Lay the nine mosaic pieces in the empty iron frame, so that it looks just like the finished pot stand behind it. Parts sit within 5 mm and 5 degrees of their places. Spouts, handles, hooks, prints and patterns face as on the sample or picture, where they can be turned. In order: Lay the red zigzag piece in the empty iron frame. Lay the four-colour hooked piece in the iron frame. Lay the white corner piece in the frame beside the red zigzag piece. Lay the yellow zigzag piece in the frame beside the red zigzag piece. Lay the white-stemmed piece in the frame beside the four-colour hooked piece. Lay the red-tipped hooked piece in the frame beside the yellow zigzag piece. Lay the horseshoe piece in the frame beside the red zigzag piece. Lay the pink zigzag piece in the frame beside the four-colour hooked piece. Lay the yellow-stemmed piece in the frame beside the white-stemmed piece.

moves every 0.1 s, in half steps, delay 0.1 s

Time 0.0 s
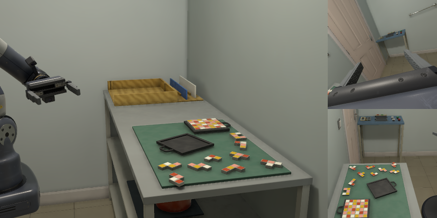C515 R426565519558509419419508442110e367502510

hold
B503502498
B510508492
B519516483
R503500505 B529524475
B537530469
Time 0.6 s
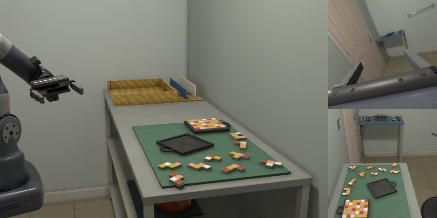C515 R428565523555509417417508445110e368502515

B543534464
B547537460
B550538458
B550539458
B548538459
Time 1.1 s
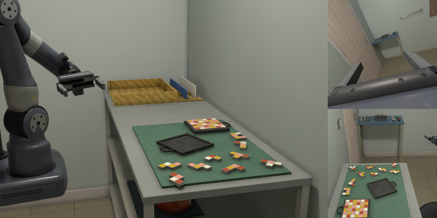C515 R444565544541509409409508459110e384502547

B544535462
B538530468
B532525473
B523518480
B513511488
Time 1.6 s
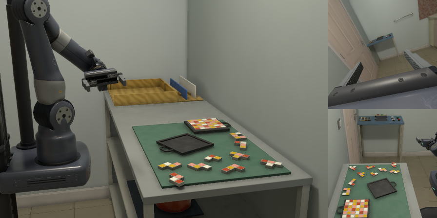C515 R456565556531509405405508470110e396502564

hold
hold
hold
hold
hold
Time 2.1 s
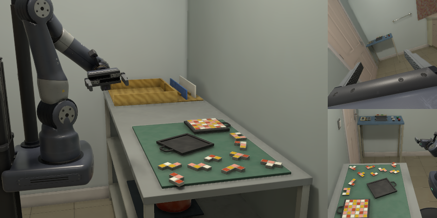C515 R457565557530509405405508471110e398502567

R507502497506504501460
R513504495513508505460
R524510491520512510460
R533518489526512514461
R539524488527508516500
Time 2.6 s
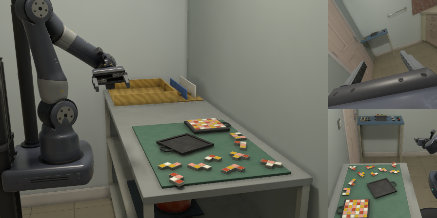C515 R462567556521525405402505480082e397502570

R543526489527504518500
R546528487529502516500
R550532486531498517500
R550534484529492516500
R553536482527490516500
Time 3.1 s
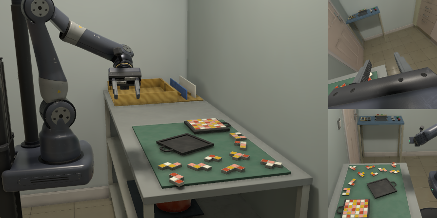C515 R473574552515550414402496481061e399502574

R555538483528486514500
R559540484528482512500
R559542482527480510500
R561544482525478509500
R561544482523474507500
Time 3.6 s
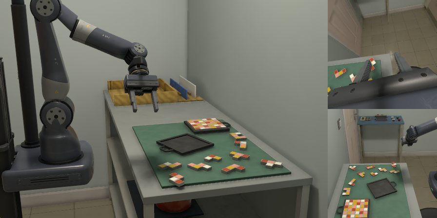C515 R489585547519571432407491465061e405501577

R561546482522472505500
R563550481518470502500
R563550483516472499500
R557546483515474499500
R546540487511476498500
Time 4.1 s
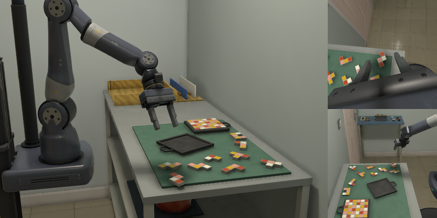C515 R506598542531582452419497441061e418502577

R530532492507484497500
R519524496504490499500
R509512498
R502504498500498500500
hold
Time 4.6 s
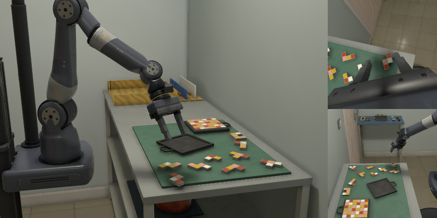C515 R513604540537584460426500433061e426503575

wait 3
R498498500
hold
hold
R498500500
hold
hold
R500516498498500498500
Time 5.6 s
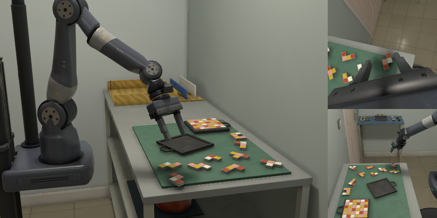C515 R512604540537584460426500432061e426503575

R501536496496500497500
R503564495496500499500
R503582495
R503580496
R501566496502498500500
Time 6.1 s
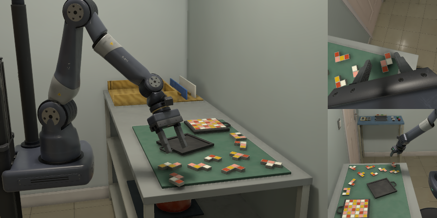C515 R513619539537583458426499433061e440507572

R498548498504498501500
R498532498
R500516498
R500504500500500502500
hold
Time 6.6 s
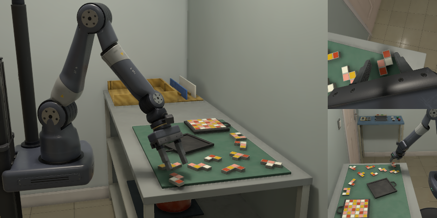C515 R513629539537584460427500432061e446510571

R498498500
R498502498
R498512500
R500526500
R500532500
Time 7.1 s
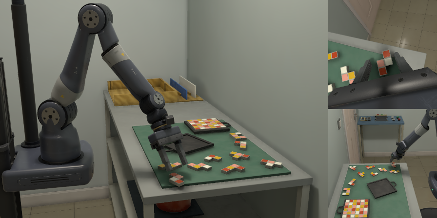C515 R513630539537584460427499432061e447511571

R500532500
R498526500
R498520500
R498514500
R500508500
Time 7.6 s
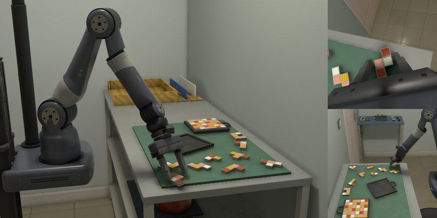C515 R513638539537584460427499432061e454515570

hold
hold
hold
R498500500500502498460
R498500500500502500460
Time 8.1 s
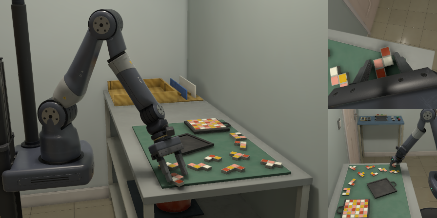C515 R514639539537584460427499432061e455515569

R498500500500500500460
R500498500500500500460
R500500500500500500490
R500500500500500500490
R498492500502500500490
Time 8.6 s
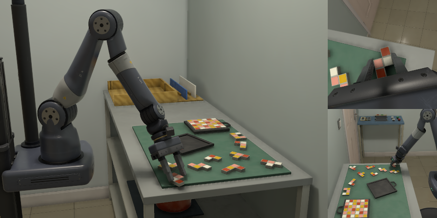C515 R514639539537584459426499432048e455515570

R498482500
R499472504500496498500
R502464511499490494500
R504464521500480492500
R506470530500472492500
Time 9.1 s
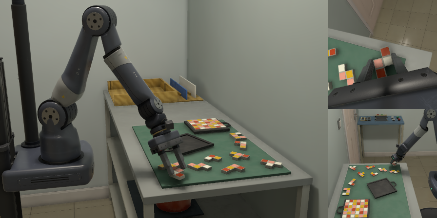C515 R514632542543583463432502427049e448511571

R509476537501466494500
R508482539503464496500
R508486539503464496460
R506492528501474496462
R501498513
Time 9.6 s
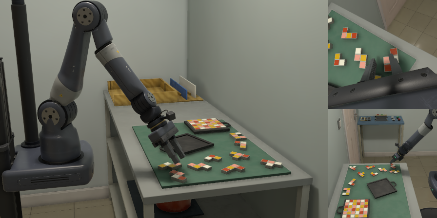C515 R516628551555581478457505410026e442508572

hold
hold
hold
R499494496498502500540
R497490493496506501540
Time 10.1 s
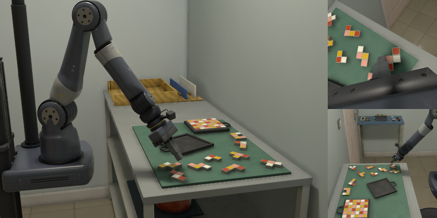C515 R516627551555580478457505410000e441508572

R498492489495508503540
R499496487497510505540
R497498485498512510540
R495500487501512513536
R495504487503512513500
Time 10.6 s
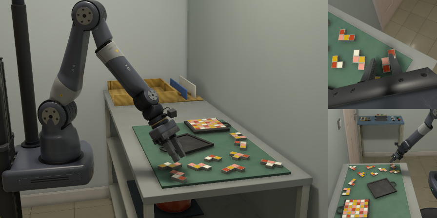C515 R516626548547583471449500414043e441508572

R495506487506512511500
R496508489508510512500
R496510491508508510500
R497510493507506508500
R499510496505504505500
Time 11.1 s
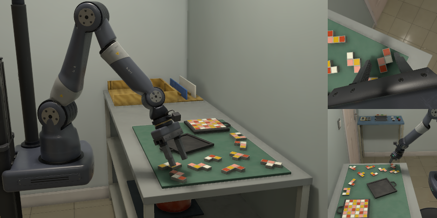C515 R515629545537589473442499419061e443509571

R500508498504502503500
R498502500502500502500
hold
hold
R500514500
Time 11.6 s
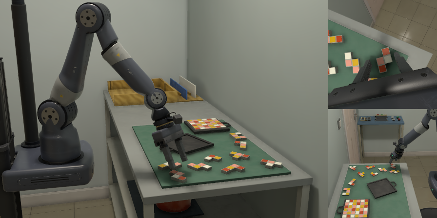C515 R515630545535590474441500419061e445510570

R500528500
R500534500
R498530500
R498524500
R498518500
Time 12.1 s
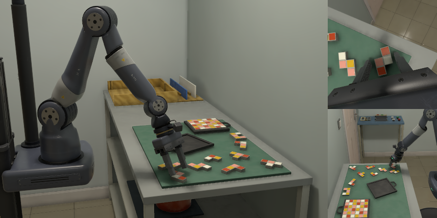C515 R515637545534590475441500419061e451513569

R500514500
R500510500
R500504500
hold
hold
R498498500500500498460
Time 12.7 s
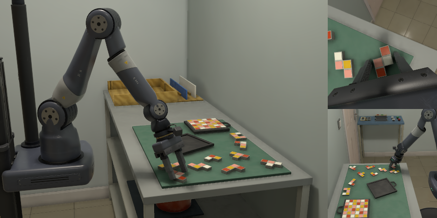C515 R515640545535590475441500419061e453514569

R498498500500500498460
R498500500500500500460
R500500500500500500460
R500500500500500500490
R500500500500500500490
R498494500500500500490
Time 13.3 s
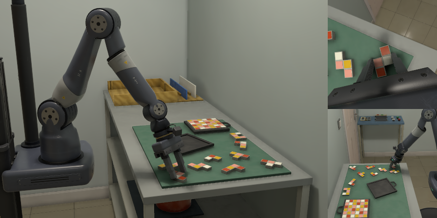C515 R515640545535590475441500419048e453514569

R498482500
R500470502498496498500
R502464509495492493500
R505460517494484489500
R504464527495474487500
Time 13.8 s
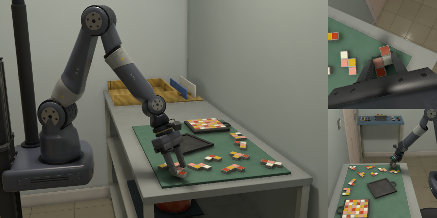C515 R515634546538589474444500417048e448512570

R505472534494468489500
R507480536494466489500
R508482539494464489500
R508486539496464489500
R508490539498466491500
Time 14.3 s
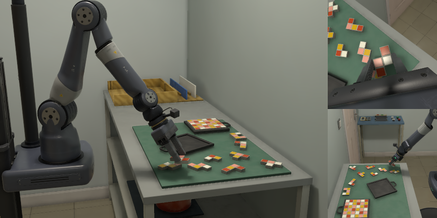C515 R517627555554582483470500405048e441508572

R508492539496466491500
R508492540496466489500
R508494540496464489500
R510494539496466489500
R510496541496466489500
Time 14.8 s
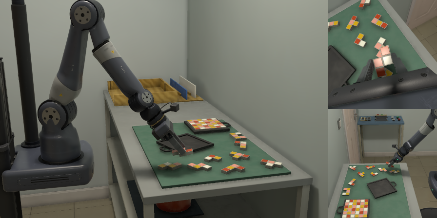C515 R520625567565576501506497400048e440508573

R510496541498464489500
R508496540500464492500
R508498540502464492500
R509498543502464492500
R510498541501464494500
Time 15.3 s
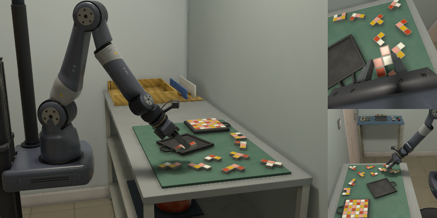C515 R523624577568571520535494406048e443509572

R508498540503464496500
R508500539503464496500
R508500539501464496500
R508500539501464496500
R507500536501464496500
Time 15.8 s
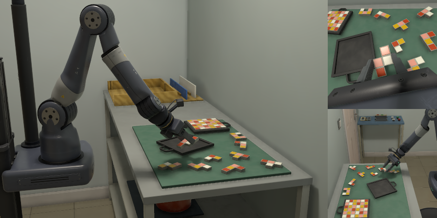C515 R525624589559568543564492424048e449512571

R507500534500464498500
R507502534500464498500
R507502534498464500500
R507502536498464500500
R507502534496464499500
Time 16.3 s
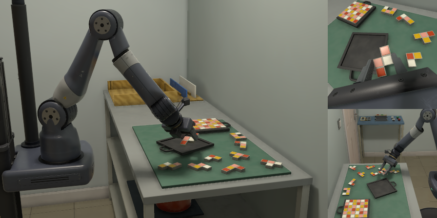C515 R528625598542567560586491450048e456516570

R506502532496464499500
R506502532494464499500
R506502532494464499500
R506502530492464498500
R506504530492466498500
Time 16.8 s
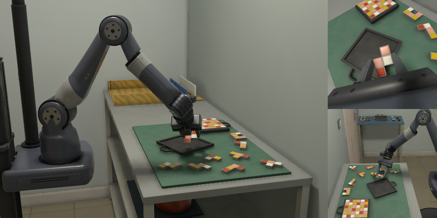C515 R530626608518571568598489486048e464522574

R506504532490466500500
R504502529488466500500
R504502529488466500500
R506504530488468500500
R506506530486468499500
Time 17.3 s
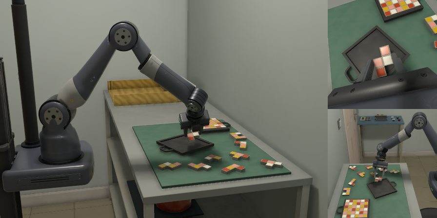C515 R532627616498578563598489516048e469526579

R504504529484468499500
R504506529484468501500
R506508530482468500500
R505508526484472499500
R503508523486476499500
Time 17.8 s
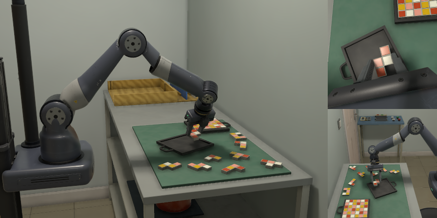C515 R534629624481586547588494547048e475533587

R503508517488482500500
R500508512490488500500
R499506506
R498502502498498500500
R498498500500498500500
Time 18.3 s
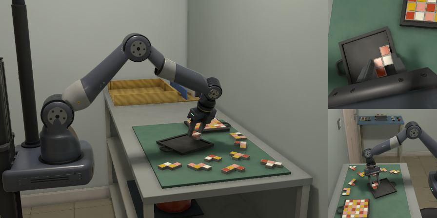C515 R535632629475591534580500560048e478537593

hold
hold
R502500500
R504500501
R504502501
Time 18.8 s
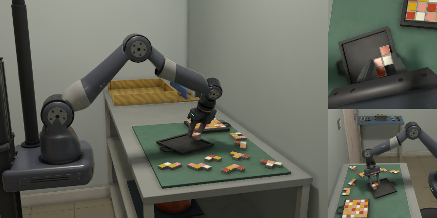C515 R535632629474591534580500561048e478538594

R502502500502500498500
hold
R500502500
R498504500
R498508498
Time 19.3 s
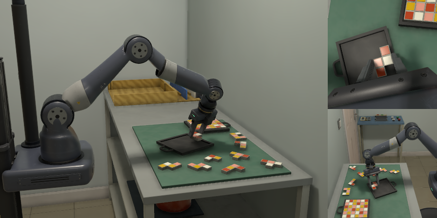C515 R536633629475590535579499561048e479538594

R498512498
R498514498
R498512500
R498510500
hold
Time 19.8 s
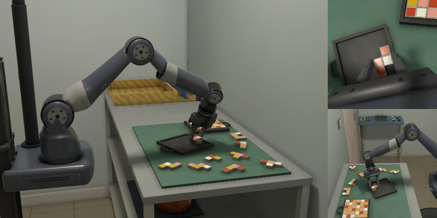C515 R536636629475590535579499561048e480540594

hold
hold
R500498500500500500510
R500498500500500500508
hold
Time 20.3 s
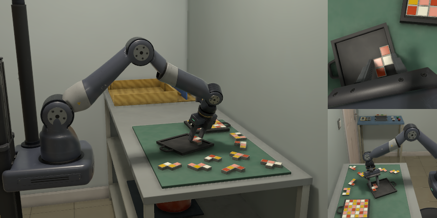C515 R536637629475590534580499561052e480541594

R498496498
hold
R498496498
R498494500
R498484500
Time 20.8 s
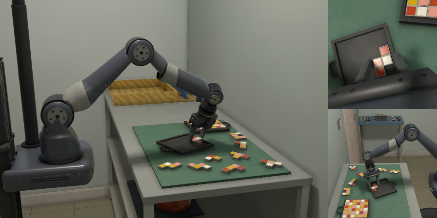C515 R536637629475590534579499561056e480540594

R500476498500502498500
R511474496500508498500
R526474493502516498500
R545478489505526497500
R558482486507534497500
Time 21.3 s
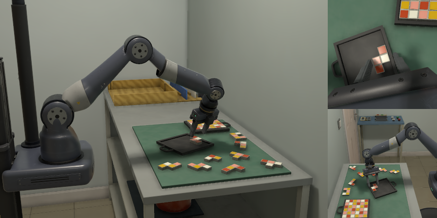C515 R539631629478590536583498556056e479539593

R562486486506536499500
R564488485506536501500
R566490485508538502500
R568492486510538500500
R566492487510536500500
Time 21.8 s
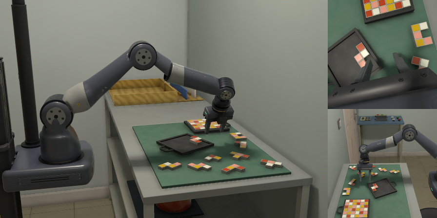C515 R558628625493588548598496521056e485546587

R568494486510536500500
R569498484512534500500
R568500486514534503500
R560500486512530502500
R549502490510524500500
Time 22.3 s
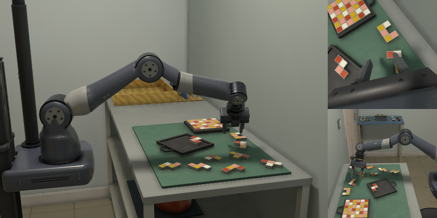C515 R575627621508582556600497491056e490555583

R534504493508518500500
R522508494504512501500
R511504496
hold
hold
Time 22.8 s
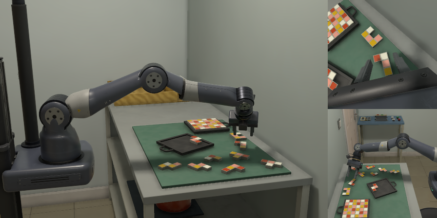C515 R584629619515579559597499476056e493563582

R498498500
R498500500502500498480
R500508500
R500516498500500500500
R500522500
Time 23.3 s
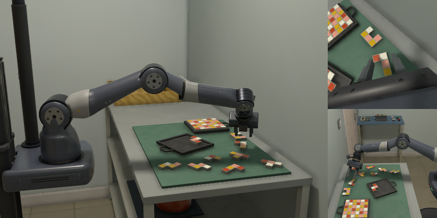C515 R585631619516579560597499477037e494564581

R500520500
R498520500
R498520498
R498520498
R498516500
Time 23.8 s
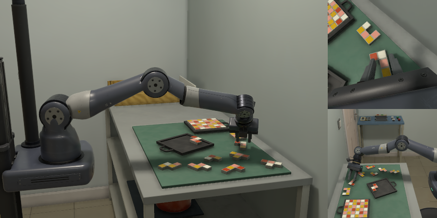C515 R585637619515579559597499477036e495567582

R498512500
R498508500
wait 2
R498498500
hold
R498498500500500500464
hold
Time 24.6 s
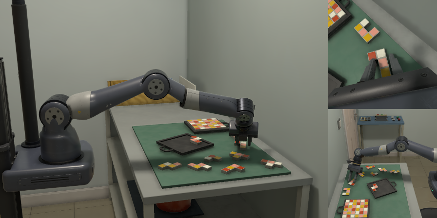C515 R585639619516579559597499477036e495568582

hold
hold
hold
hold
R498496500
R498486500
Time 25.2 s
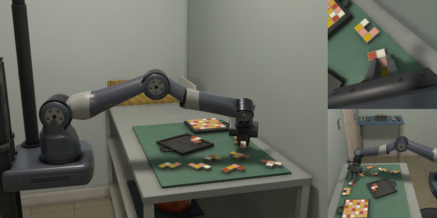C515 R585639619515579559597499477023e495568582

R498474500
R493466496502506500500
R485464495508512502500
R479464494514520503500
R473472494517526506500
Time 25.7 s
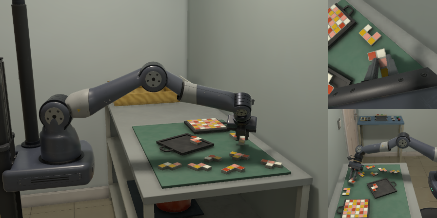C515 R583632619519577561595500470023e493561581

R469478493515530507500
R469482491515532507500
R469486491513532507500
R467490491513532507500
R467490491511532506500
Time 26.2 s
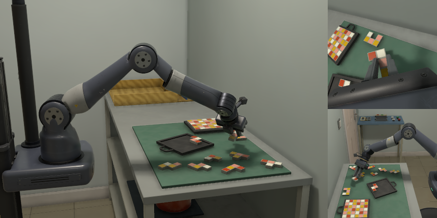C515 R574627617534569564581513443023e483542579

R467490491509534506500
R469492493507534506500
R467494493507534506500
R467494491507534506500
R465494491505534505500
